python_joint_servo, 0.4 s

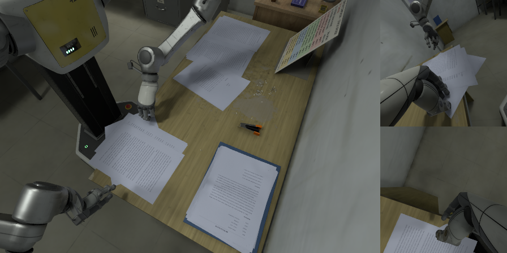R joints 52 85 -75 101 -73 56 -63, 510 -319 58, 9 82 -57, -11 -56 -82, 15, tips 15 29 134, 17 72 135, 7 47 80, -11 43 72. L joints 90 41 -132 135 -11 -44 105, 382 3 18, 2 -5 -100, -46 89 -5, 12, tips 16 -34 135, 26 -63 135, 7 -63 135, -11 -44 71. Torso joints 638. Base. Camera 829 -322 761, -30 43 -85, 82 57 0
right.servo_j([0.910, 1.484, -1.302, 1.768, -1.275, 0.984, -1.093])
right.gripper.move(0.015)
right.move_thumb(0.015, 0.029, 0.134)
right.move_index(0.017, 0.072, 0.135)
right.move_middle(0.007, 0.047, 0.080)
right.move_ring(-0.011, 0.043, 0.072)
left.servo_j([1.566, 0.713, -2.298, 2.364, -0.194, -0.767, 1.839])
left.gripper.move(0.012)
left.move_thumb(0.016, -0.034, 0.135)
left.move_index(0.026, -0.063, 0.135)
left.move_middle(0.007, -0.063, 0.135)
left.move_ring(-0.011, -0.044, 0.071)
torso.move(0.638)
base.move(0.000, 0.000, 0.000)

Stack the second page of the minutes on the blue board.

right.servo_j([0.927, 1.473, -1.309, 1.788, -1.314, 0.986, -1.033])
right.move_ring(-0.011, 0.043, 0.071)
left.servo_j([1.559, 0.716, -2.300, 2.362, -0.202, -0.768, 1.838])
left.gripper.move(0.011)
left.move_thumb(0.016, -0.036, 0.135)
